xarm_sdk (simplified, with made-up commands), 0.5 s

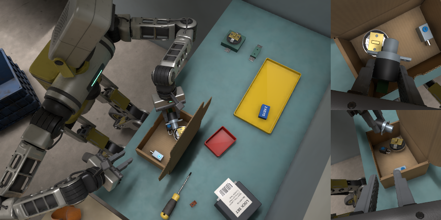R 335 -213 199, 26 77 -59, 95 -31 0, 26. L 406 13 135, 22 -23 -95, -75 -66 -2, 37. Base. Camera 577 -351 1099, -19 36 -91, 91 41 -3
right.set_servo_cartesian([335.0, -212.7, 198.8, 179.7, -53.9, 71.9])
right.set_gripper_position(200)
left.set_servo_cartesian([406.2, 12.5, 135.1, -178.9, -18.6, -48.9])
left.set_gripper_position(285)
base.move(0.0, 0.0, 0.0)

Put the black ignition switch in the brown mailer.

right.set_servo_cartesian([334.8, -212.7, 198.8, 179.7, -54.0, 71.9])
left.set_servo_cartesian([395.0, -54.8, 118.1, -179.8, -17.1, -53.9])
left.set_gripper_position(208)
base.move(-0.2, 0.0, 0.0)
